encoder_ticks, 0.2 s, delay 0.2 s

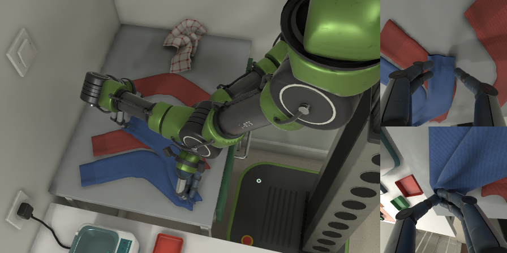R joints -49 -2 86 49 -36 129, 336 200 169, 0 39 -92, -26 -89 -37, 0, tips 0 -16 144, 12 -3 145, -12 -2 145. L joints -17 27 59 40 -90 84, 573 2 191, 0 0 -100, -36 -93 0, 38, tips 0 28 146, 12 -27 146, -12 -27 146. Torso joints 717. Base. Camera 139 614 1277, 19 -48 -85, -96 -26 -7
1490,2023,3029,2605,1640,3511,0,0,-16,144,12,-3,145,-12,-2,145,1860,2350,2717,2501,1030,2999,38,0,28,146,12,-27,146,-12,-27,146,717,0,0,2048

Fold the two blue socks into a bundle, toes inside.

1490,2022,3031,2604,1640,3512,0,0,-4,139,12,-10,141,-12,-10,140,1861,2351,2707,2499,1034,2989,38,0,28,146,12,-27,146,-12,-27,146,717,0,0,2048
